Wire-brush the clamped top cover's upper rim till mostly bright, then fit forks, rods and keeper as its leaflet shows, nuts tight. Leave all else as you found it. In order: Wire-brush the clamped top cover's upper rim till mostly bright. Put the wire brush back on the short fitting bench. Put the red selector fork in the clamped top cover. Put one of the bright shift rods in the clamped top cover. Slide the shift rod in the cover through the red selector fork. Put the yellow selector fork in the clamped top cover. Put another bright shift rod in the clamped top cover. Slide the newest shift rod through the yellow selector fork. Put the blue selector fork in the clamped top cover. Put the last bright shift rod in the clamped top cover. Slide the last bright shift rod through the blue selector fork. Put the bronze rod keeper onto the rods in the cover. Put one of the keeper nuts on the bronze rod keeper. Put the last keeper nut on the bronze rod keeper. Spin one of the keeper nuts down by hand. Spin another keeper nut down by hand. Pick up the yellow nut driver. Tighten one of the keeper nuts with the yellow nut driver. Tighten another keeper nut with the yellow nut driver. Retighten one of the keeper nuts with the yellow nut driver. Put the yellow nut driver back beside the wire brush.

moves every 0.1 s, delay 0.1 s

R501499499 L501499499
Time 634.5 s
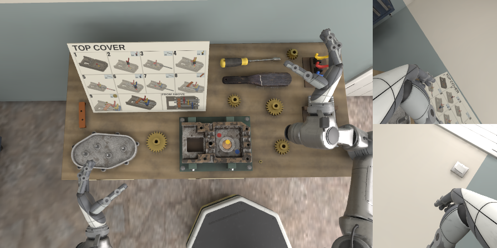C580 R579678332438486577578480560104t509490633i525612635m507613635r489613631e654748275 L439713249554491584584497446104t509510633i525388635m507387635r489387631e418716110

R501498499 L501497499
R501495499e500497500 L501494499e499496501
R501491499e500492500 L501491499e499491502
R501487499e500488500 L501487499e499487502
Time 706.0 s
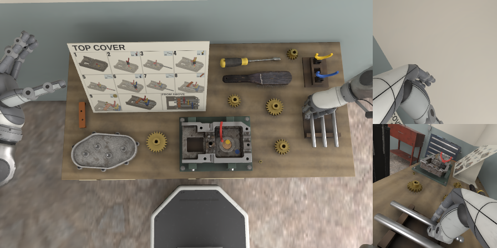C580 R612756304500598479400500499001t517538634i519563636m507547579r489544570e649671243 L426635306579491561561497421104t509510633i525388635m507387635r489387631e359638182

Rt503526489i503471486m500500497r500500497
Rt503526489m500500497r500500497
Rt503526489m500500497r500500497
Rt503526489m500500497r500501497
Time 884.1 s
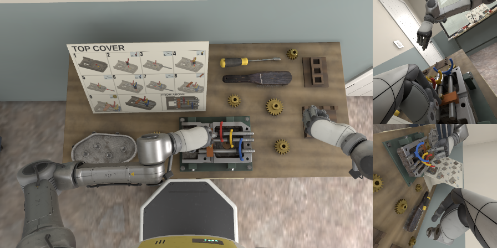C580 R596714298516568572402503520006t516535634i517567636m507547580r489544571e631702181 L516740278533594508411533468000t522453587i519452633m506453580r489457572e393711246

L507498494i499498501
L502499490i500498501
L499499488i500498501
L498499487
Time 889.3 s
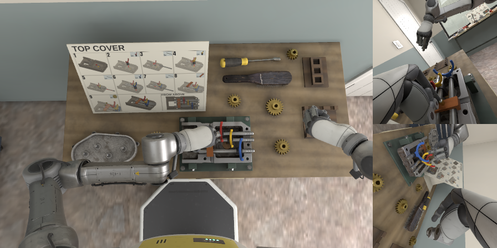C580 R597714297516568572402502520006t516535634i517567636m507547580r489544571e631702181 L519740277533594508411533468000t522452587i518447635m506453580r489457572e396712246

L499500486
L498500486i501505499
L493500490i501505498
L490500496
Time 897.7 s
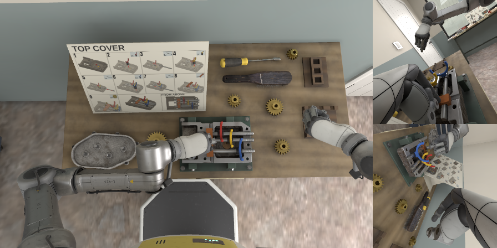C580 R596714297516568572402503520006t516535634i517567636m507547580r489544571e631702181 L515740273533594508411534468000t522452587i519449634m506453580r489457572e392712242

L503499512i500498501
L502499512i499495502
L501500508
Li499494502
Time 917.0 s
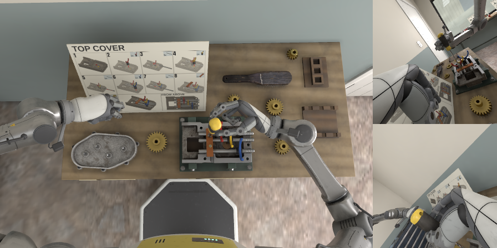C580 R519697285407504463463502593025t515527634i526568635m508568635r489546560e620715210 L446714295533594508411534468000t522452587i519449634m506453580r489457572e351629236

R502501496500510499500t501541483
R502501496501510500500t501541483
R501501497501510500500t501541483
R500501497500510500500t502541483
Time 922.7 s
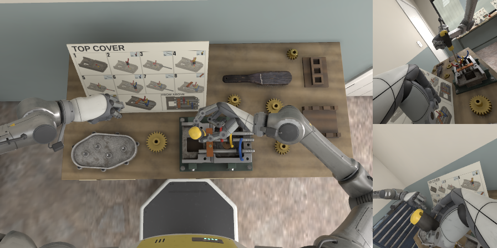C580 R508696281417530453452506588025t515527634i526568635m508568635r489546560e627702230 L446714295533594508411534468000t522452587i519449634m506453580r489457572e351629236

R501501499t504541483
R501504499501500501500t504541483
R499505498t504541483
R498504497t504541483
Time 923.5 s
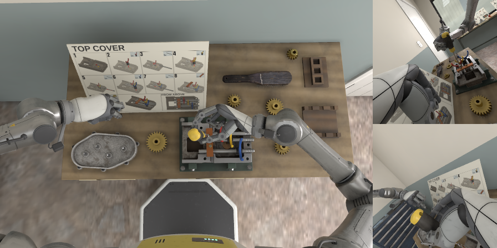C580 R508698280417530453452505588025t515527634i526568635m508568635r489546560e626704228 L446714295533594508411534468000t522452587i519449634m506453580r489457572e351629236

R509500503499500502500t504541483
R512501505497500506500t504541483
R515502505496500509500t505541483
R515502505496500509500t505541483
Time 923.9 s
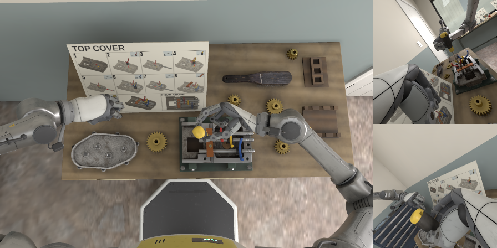C580 R510698281416527453452505588025t515527634i526568635m508568635r489546560e626706225 L446714295533594508411534468000t522452587i519449634m506453580r489457572e351629236

R515502506496500509500t505541483
R515502506496500509500t505541483e482520483
R513503505497500508500t505541483m498483492e479522484
R509503503497500507500t505541483e481518488
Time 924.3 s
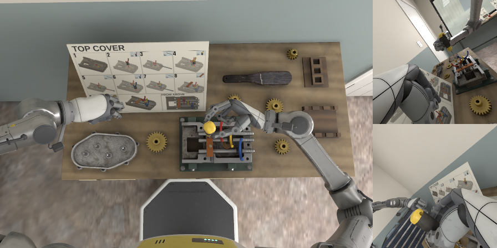C580 R517697284413511451451504587025t515527634i526568635m508568635r489546560e621712218 L446714295533594508411534468000t522452587i519449634m506453580r489457572e351629236

R505502501498500504500t505541483e488511493
Rt505541483e494505497
Rt505541483
Rt505541483
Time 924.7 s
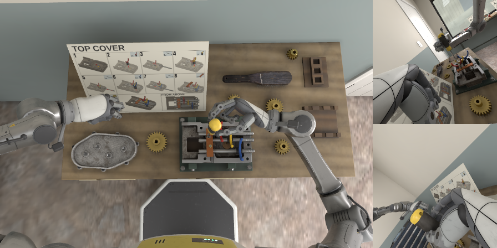C580 R519697285413504451451503587025t515527634i526568635m507568635r489546560e616717215 L446714295533594508411534469000t522452587i519449634m506453580r489457572e351629236

Rt505541483
R501501498500502500500t505541483
R500499497500506500500t505541483
R501498496500510500500t505541483
R502499496500514500500t505541483
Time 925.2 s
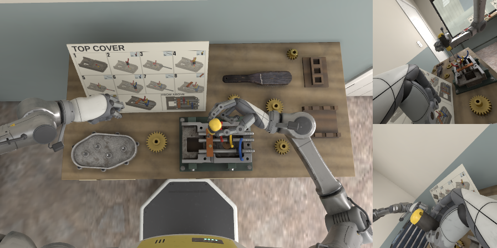C580 R519697285411504454455503589025t515527634i526568635m507568635r489546560e616718212 L446714295533594508411534468000t522452587i519449634m506453580r489457572e351629236

R502499495500516500500t505541483
R501499495501516500500t505541483
R501499496501512500500t505541483
R501499498500506501500t505541483
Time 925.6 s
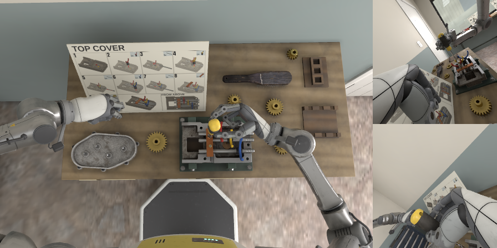C580 R519697284403504474474503597025t515527634i526568635m507568635r489546560e616718201 L446713295533594508411534468000t522452587i519449634m506453580r489457572e351629236

R501499499t505541483
Rt505541483
R500499499500500500500t505541483
Rt505541483
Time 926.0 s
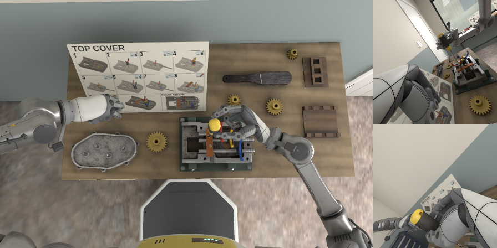C580 R519697284402504480480502598025t515527634i526568635m507568635r489546560e616719198 L446714295533594508411534468000t522452587i519449634m506453580r489457572e351629236

Rt505541483
Rt505541483
R500499498500501500500t505541483
R500499498500502500500t505541483
Rt504541483
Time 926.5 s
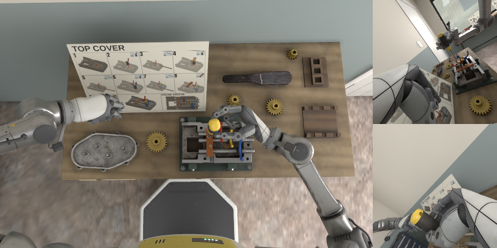C580 R519697284402504480480503598025t515527634i526568635m507568635r489546560e616718198 L446714295533594508411534468000t522452587i519449634m506453580r489457572e351629236

Rt504541483
R501500499500501500500t504541483
Rt504541483
R500500498500502500500t504541483
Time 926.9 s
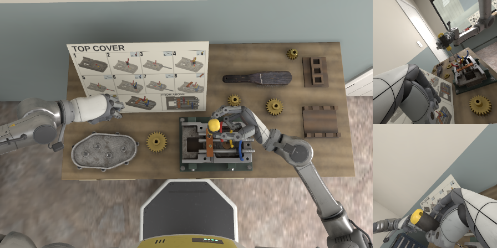C580 R519697284402504482482503598025t515527634i526568635m507568635r489546560e616718197 L446714295533594508411534468000t522452587i519449634m506453580r489457572e351629236

R500500498500503500500t504541483
R501500498500503500500t504541483
R501501498500503500500t504541483
R501501498500504500500t504541483
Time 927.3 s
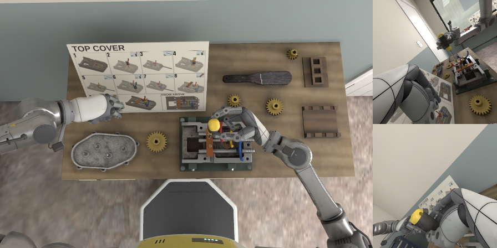C580 R519697284401504485485503599025t515527634i526568635m507568635r489546560e616718196 L446714295533594508411534468000t522452587i519449634m506453580r489457572e351629236

R500501498500505500500t504541483e501499495
R500502498500504500500t504541483e501499496
Rt504540483e500500497
R501502499t504540484m499483493
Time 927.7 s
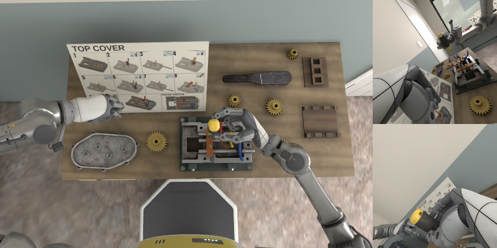C580 R519697284400504491491503600025t515527634i526568635m507568635r489546560e616718194 L446714295533594508411534468000t522452587i519449634m506453580r489457572e351629236

Rt504540484
Rt504541483
Rt504541483
R500501499t504541483
R499499499501498499500t504540483
R495497499501494496500t504541483
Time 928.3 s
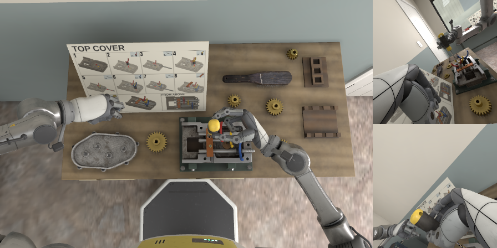C580 R519697284400504491492503600025t515527634i526568635m507568635r489546560e617718193 L446714295533594508411534468000t522452587i519449634m506453580r489457572e351629236

R489497498502491493500t504541483
R484497498502488490500t504541483
R482498497502487489500t504541483
R483498497502487489500t504541483
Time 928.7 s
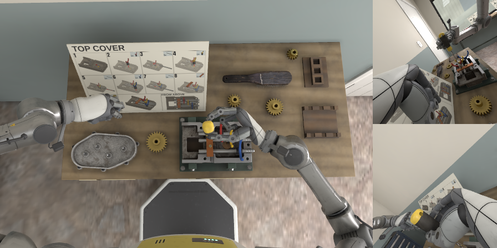C580 R516697283402511483483502598025t515527634i526568635m507568635r489546560e621714204 L446714295533594508411534468000t522452587i519449634m506453580r489457572e351629236

R485499496501488489500t504541483
R489499497501491491500t504541483
R495499498t504541483
Rt504541483
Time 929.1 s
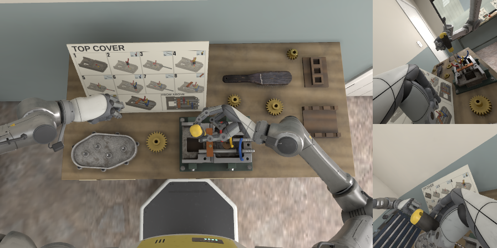C580 R508697282410527465465504594025t515527634i526568635m507568635r489546560e625708220 L446714296533594508411534468000t522452587i519449634m506453580r489457572e351629236

Rt504541483
Rt504541483
Rt504541483
R500500500t504541483
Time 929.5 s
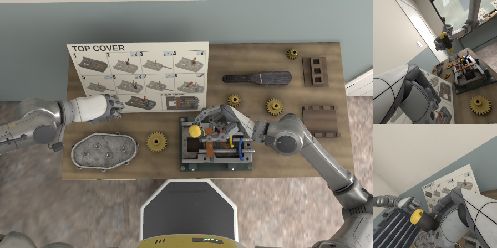C580 R508697281411528464464504593025t515527634i526568635m507568635r489546560e625708221 L446713295533594508411534468000t522452587i519449634m506453580r489457572e351629236

Rt504541483
R501500499t504541483
R502500499t504541483
R503500499t504541483
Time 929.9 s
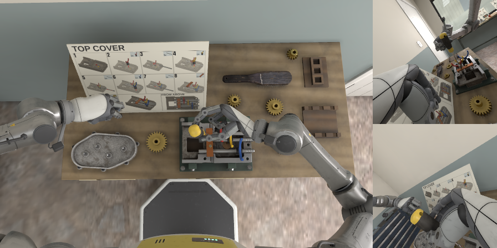C580 R508698282411528464464505593025t515527634i526568635m507568635r489546560e625708221 L446714295533594508411534468000t522452587i519449634m506453580r489457572e351629236

R503499499t504541483
R503499499t504541483m499483492
Rt504540483
Rt504540483
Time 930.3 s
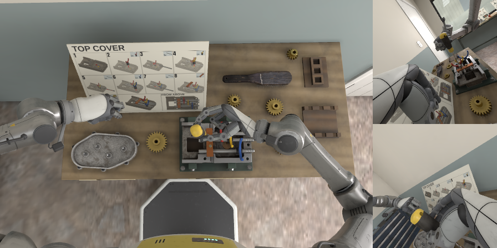C580 R509698282411528464464505593025t515527634i526568635m507568635r489546560e625708221 L446714295533594508411534468000t522452587i519449634m506453580r489457572e351629236

R501499499t504541483
R501499500t504541484
Rt504540484
Rt504541483
Rt504541483
Rt504541483
Rt504541483
Rt504541483
Rt504541483
R502499499500500501500t504541483
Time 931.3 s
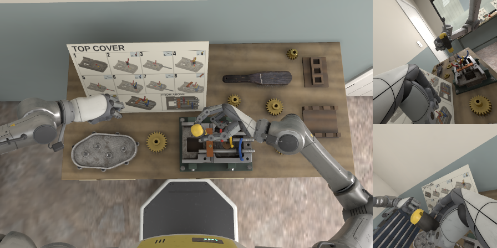C580 R509698282411528464464505593025t515527634i526568635m507568635r489546560e625708221 L446714295533594508411534468000t522452587i519449634m506453580r489457572e351629236

R506499500499501503500t504541483
R509499500499503505500t504541483
R510499500500505506500t504541483
R509499499500507506500t504541484
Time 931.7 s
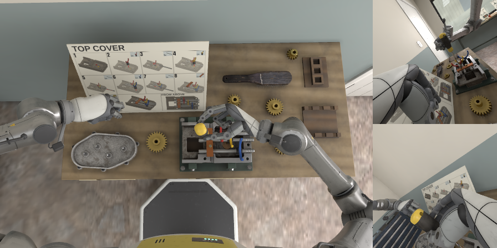C580 R512697283409523467467504594025t515527634i526568635m507568635r489546560e624709217 L446714295533594508411534468000t522452587i519449634m506453580r489457572e351629236

R506499499500507505500t504541484
R504500499500507503500t504541483
R502500498501507501500t504541483
R501500497501508500500t504541483
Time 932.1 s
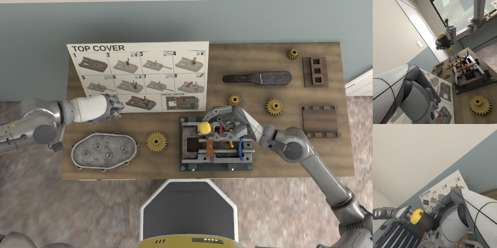C580 R514697283405518475475502597025t515527634i526568635m507568635r489546560e623712209 L446714295533594508411534468000t522452587i519449634m506453580r489457572e351629236

R501500497501507500500t504541483e505497493
R501499497501507500500t504541483
R501499497501507500500t504541483
R500499497501507501500t504541483
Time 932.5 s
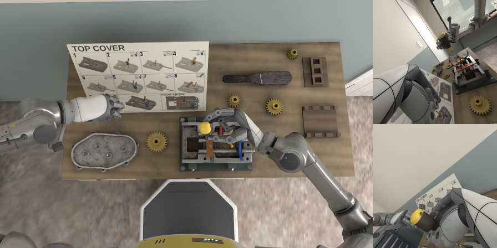C580 R514697283403518487487501599025t515527634i526568635m507568635r489546560e625711205 L446714295533594508411534468000t522452587i519449634m506453580r489457572e351629236

R500500497501507501500t504541483
R501499498501507501500t504540483
R503499498501507501500t504540483
R504499498501507502500t505541483
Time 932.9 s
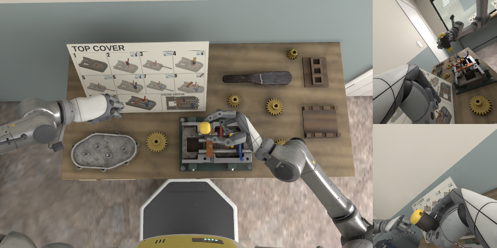C580 R514697283401517497497499600025t515527634i526568635m507568635r489546560e624712201 L446714295533594508411534468000t522452587i519449634m506453580r489457572e351629236

R505500499500506503500t505541484
R504500499500504502500t505540484
Rt505540484
Rt505540483
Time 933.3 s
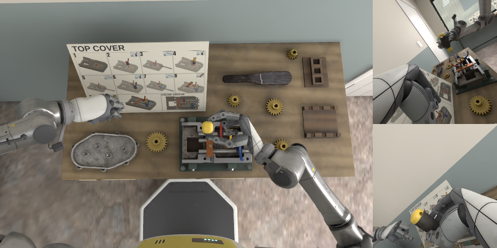C580 R516697283401514504504499600025t515527634i526568635m507568635r489546560e621714195 L446714295533594508411534468000t522452587i519449634m506453580r489457572e351629236

Rt505540483
Rt505540484
R501499498500499502500t505540484
R505499500499497505500t505540484e519484511
R509501503498497506500t505541483e519483511
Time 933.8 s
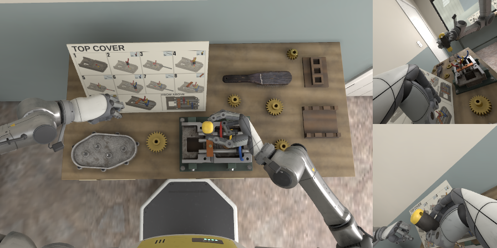C580 R516697283401513504504499600025t515527634i526568635m507568635r489546560e622714195 L446714295533594508411534468000t522452587i519449634m506453580r489457572e351629236

R511502504498497505500t505541483e506495501
R508502502499497505500t505540484e493507493
R503501500500498503500t505540484e489510493
R500501499500499501500t505540484e490509496
